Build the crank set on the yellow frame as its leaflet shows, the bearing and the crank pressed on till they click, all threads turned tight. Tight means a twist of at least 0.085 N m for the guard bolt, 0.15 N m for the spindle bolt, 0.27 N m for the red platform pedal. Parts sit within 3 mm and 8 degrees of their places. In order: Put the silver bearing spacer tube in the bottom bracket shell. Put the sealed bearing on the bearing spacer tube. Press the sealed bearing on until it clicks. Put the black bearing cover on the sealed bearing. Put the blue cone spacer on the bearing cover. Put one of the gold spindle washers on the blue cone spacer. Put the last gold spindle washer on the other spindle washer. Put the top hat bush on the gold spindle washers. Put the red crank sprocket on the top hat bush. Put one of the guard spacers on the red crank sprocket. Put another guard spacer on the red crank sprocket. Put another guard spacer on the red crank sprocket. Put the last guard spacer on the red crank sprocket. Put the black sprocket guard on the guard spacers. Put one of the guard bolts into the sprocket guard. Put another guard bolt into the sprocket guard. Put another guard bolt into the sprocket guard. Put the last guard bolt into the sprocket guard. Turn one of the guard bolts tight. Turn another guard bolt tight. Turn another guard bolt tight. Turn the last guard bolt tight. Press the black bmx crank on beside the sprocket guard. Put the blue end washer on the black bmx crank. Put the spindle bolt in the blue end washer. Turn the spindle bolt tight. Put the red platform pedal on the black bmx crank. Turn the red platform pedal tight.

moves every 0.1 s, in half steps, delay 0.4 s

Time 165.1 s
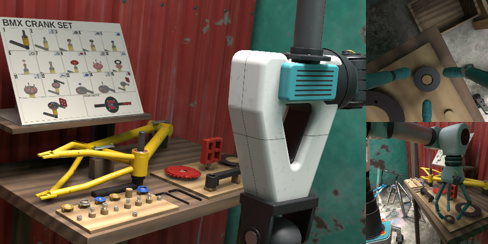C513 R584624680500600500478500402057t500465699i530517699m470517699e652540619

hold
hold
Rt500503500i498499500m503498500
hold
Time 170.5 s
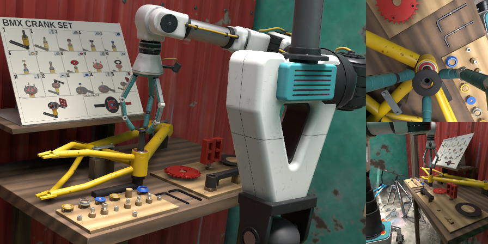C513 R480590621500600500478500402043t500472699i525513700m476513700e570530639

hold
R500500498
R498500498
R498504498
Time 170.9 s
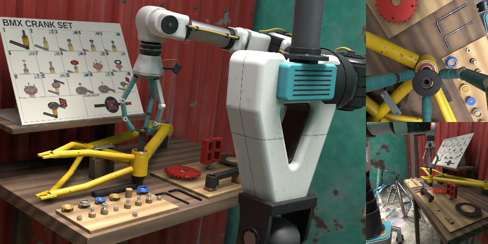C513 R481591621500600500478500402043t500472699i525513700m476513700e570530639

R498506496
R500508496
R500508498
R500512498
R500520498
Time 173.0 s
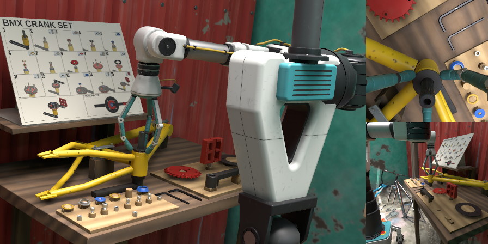C513 R481604621500600500478500402043t500473700i524515700m476514700e571538639

Rt500497500i502501500m498501500
Rt500496500i503501500m497502500
Rm498501500
Rt500499500i501500500
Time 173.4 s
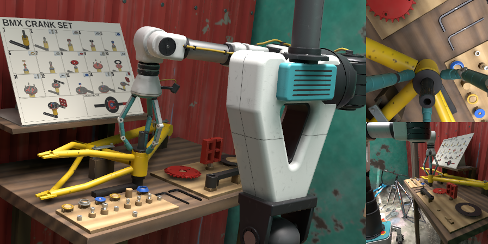C513 R481604621500600500478500402045t500471700i525516700m475514700e571538639

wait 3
R500486496t500502499i498499499m502499499
R500470496t500506498i493496498m507496498
R500444496t500503500i498499500m502499500
R500426494502500498500t500501500i498499500m502499500
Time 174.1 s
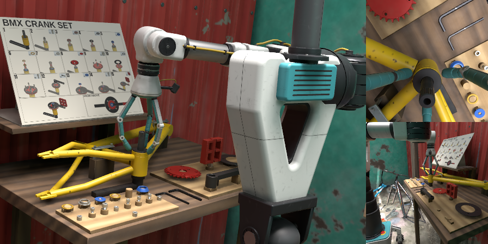C513 R481604621500600500478500402052t500467700i528517700m472516700e571538639

R501408484t500505499i494496499m506496499e496450498
R508412466t500501500i499499500m501499500e494448496
R515460443500504500500t500504499i495497499m505497499
R520522429500508500500t500498501i504502501m496503501
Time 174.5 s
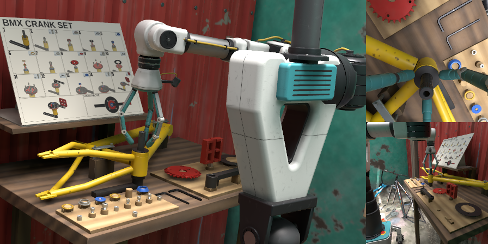C513 R481596621500600500478500402044t500471699i524514699m476514699e570534639

R520576431498514498500
R517600443498516498500i504502501
R512610457498516500500
R508610471500512500500e504558500
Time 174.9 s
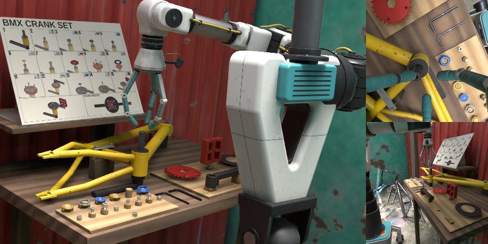C513 R483588612500600501476501403035t500475698i520512698m480511698e570528639

R505590484500508500500
R502566492
R500540496
R500524496
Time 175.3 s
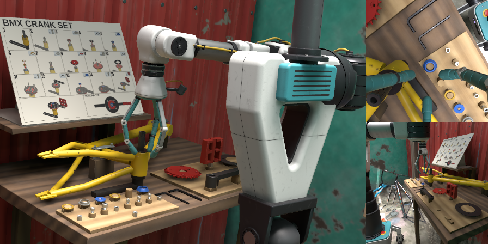C513 R485607604501600500467500406042t500473699i524514699m476514699e570539639

R500510498
hold
hold
hold
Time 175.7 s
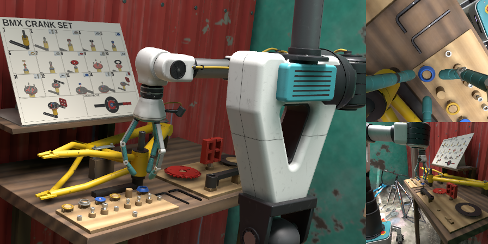C513 R486617604501600500466500406042t500473699i524514699m476514699e570543639

R500510496
R500522496
R500536498
R498540498
R500536498
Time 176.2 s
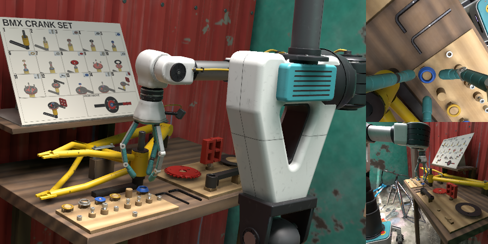C513 R486618604501600500466500406042t500473699i524514699m476514699e570544638

R500526498
R500516498
R500510498
hold
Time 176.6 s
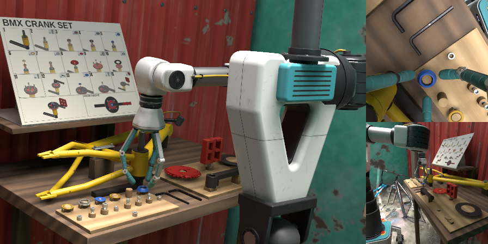C513 R486623604501600500466500406042t500473699i524514699m476514699e570547638

hold
hold
Rt500502501i498499501m502499501
hold
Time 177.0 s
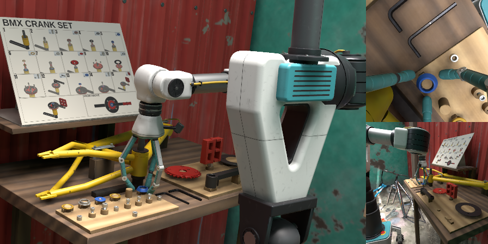C513 R486628604501600500466500406042t500473699i524514699m476514699e570550638

Rt500503500i497498500m503498500
Rt500504500i496498500m504498500
Rt500504500i496498500m504498500
Rt500504500i496498500m503498500
Rt500504499m503498499
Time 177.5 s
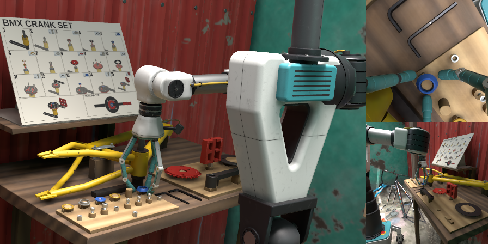C513 R486628604501600500466500406038t500475700i522513700m478513700e570550638

Rt500506499i496498499m504497499
Rm505497499
Ri496497499
Rm505496499
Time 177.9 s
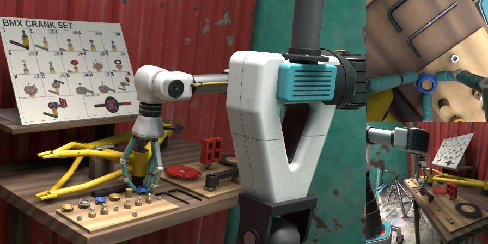C513 R486628604501600500466500406031t500478700i519511700m481511700e570550638

Rt500504499
hold
hold
R500494496
R500490496
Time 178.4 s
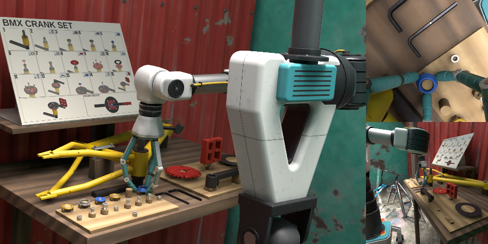C513 R486628604501600500466500406030t500479700i519511700m481511700e570550638

R500482496
R500474498
R498456498
R498438498
R500412498e502450506
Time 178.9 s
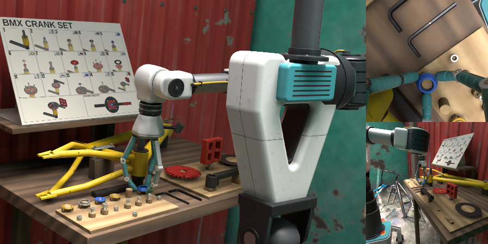C513 R486627604501600500466500406030t500479700i519511700m481511700e570550638

R500392498e502438506
R498376502e502432504
R496374506500502500500e504434502
R493376516e500432498
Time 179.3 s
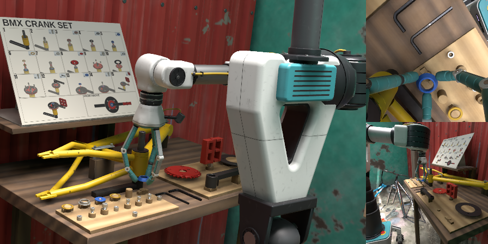C513 R485619604500600500466500406030t500479700i519511700m481511700e570546638

R491380527
R486388545
R483408559
R482466565
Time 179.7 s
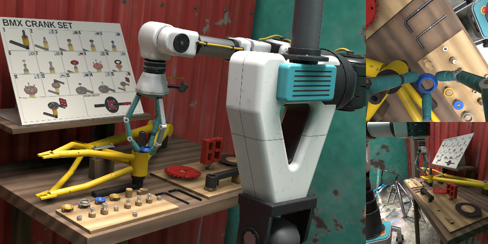C513 R485597605500600500465500406030t500479700i519511700m481511700e570534639

R483526559
R488558539
R493554520
R498538504
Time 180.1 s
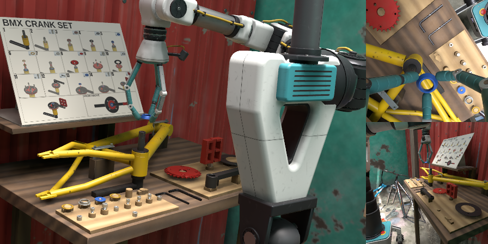C513 R482578615500600500465500406030t500479700i519511700m481511700e569523638

R500524498
R500512498
R500504498
hold
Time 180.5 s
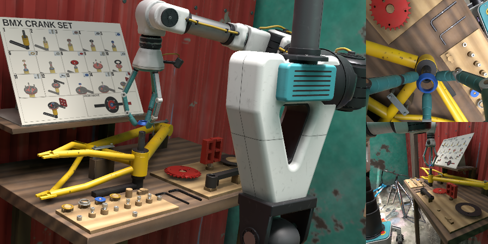C513 R481587621500600500465500406030t500479700i519511700m481511700e569528638

hold
hold
R500500496
R498504496500500502500
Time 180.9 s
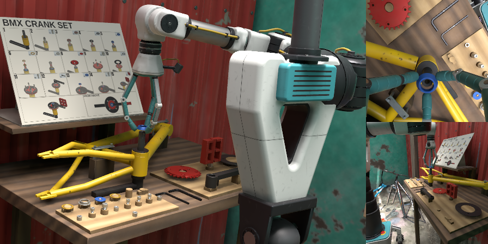C513 R481590621500600500465500406030t500479700i519511700m481511700e570530639

R498506496
R500508498
R500508498
R500508496
R500508496
R500508496
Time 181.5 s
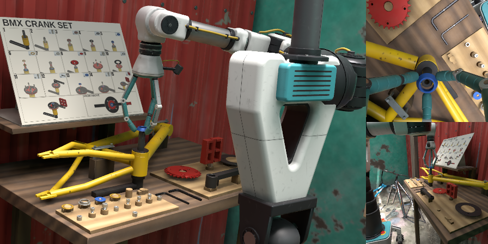C513 R481591621499600500465500406030t500479700i519511700m481511700e570531639

R500510498
R500516498
R500526496
R500536496e500514500
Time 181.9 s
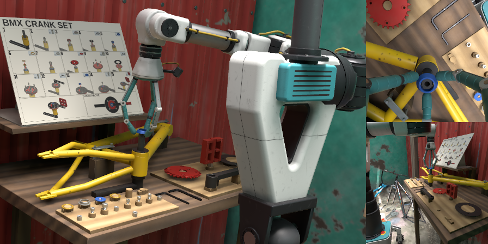C513 R481593621499600500465500406030t500479700i519511700m481511700e570532639

R500534498
R500528498
R500518498
R500510496
